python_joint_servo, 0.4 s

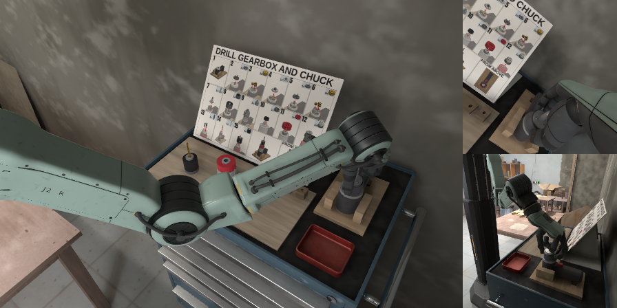R joints 35 41 71 23 -83 -38, 711 -327 111, -1 0 -100, 99 11 -1, 38, tips 20 28 149, 31 85 150, 7 86 150, -14 50 69. Torso joints 780. Base. Camera 130 -502 711, 53 52 -67, 67 -74 -5
arm.servo_j([0.612, 0.710, 1.237, 0.408, -1.448, -0.671])
arm.gripper.move(0.038)
arm.move_thumb(0.020, 0.028, 0.149)
arm.move_index(0.031, 0.085, 0.150)
arm.move_middle(0.007, 0.086, 0.150)
arm.move_ring(-0.014, 0.050, 0.069)
torso.move(0.780)
base.move(0.000, 0.000, 0.000)

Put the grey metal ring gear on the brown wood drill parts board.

arm.servo_j([0.612, 0.731, 1.278, 0.406, -1.505, -0.648])
arm.gripper.move(0.023)
arm.move_thumb(0.021, 0.046, 0.145)
arm.move_index(0.030, 0.075, 0.148)
arm.move_middle(0.007, 0.076, 0.147)
arm.move_ring(-0.014, 0.052, 0.068)
